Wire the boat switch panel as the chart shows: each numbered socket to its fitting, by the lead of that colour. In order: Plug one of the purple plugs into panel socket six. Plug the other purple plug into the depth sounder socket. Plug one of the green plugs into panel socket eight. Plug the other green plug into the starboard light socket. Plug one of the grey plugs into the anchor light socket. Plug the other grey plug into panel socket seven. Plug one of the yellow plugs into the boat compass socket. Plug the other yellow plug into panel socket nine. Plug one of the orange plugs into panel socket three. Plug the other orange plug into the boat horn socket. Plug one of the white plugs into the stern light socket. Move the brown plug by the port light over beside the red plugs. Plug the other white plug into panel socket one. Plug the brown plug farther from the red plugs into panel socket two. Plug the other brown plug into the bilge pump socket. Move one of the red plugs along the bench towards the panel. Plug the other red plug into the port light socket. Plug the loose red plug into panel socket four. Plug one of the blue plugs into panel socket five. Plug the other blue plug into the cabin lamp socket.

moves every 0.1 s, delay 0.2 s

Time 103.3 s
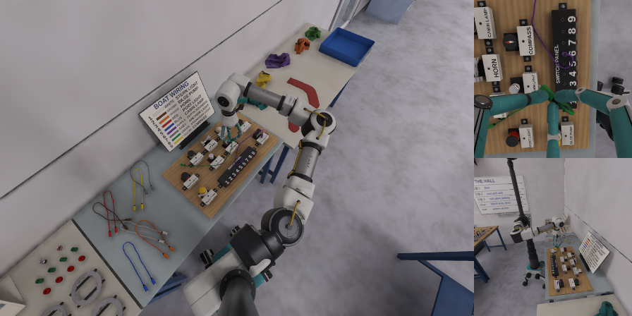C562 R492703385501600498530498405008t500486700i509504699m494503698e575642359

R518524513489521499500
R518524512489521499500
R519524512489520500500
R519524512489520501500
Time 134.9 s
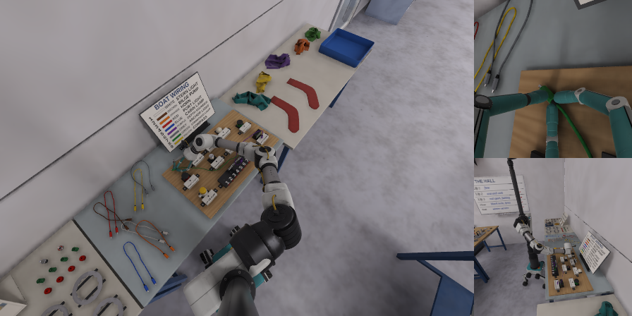C562 R406772376433571476567571523008t500486700i508503699m492504698e533700356

hold
hold
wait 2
R500498499
hold
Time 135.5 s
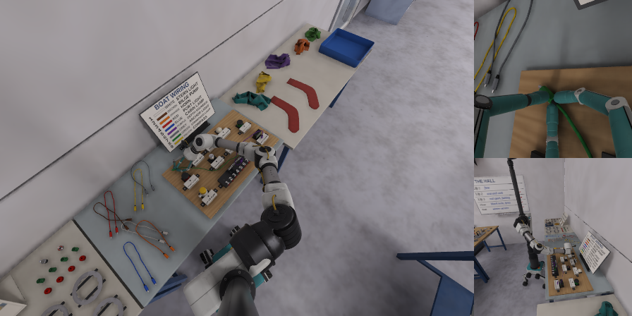C562 R406771376433571476567571523007t500487699i508504699m492504698e533700356

R500496499
R500494499
R500489498
R500486498
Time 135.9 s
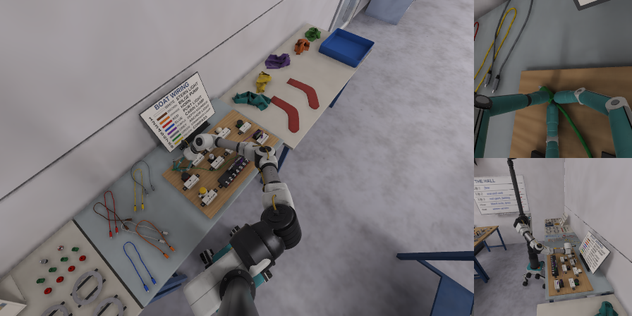C562 R406771377433571476567571523007t500488699i508504699m492504698e534700356

R500488498
hold
hold
hold
